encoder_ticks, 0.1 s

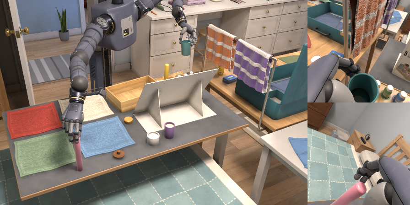R joints 58 69 -26 32 35 -48 25, 473 -894 176, 12 -25 -96, 42 -86 27, 48, tips 15 16 124, 24 78 126, 7 79 126, -10 40 66, -22 39 59. L joints -38 126 36 136 51 -35 132, 477 130 240, 13 -63 -76, -96 -26 5, 53, tips 14 -11 124, 23 -78 125, 6 -80 126, -10 -43 56, -22 -42 50. Torso joints 658. Base. Camera 1239 -1654 1004, -41 74 -53, 87 50 3
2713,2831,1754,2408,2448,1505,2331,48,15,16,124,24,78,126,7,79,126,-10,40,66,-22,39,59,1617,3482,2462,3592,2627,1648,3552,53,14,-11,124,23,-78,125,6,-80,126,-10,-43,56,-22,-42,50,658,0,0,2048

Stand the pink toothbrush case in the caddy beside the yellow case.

2712,2831,1754,2409,2448,1505,2331,37,15,22,124,24,72,126,7,73,126,-10,40,66,-22,39,59,1617,3482,2462,3592,2627,1648,3552,38,16,-38,120,22,-63,123,6,-67,123,-10,-43,55,-21,-41,51,658,0,0,2048
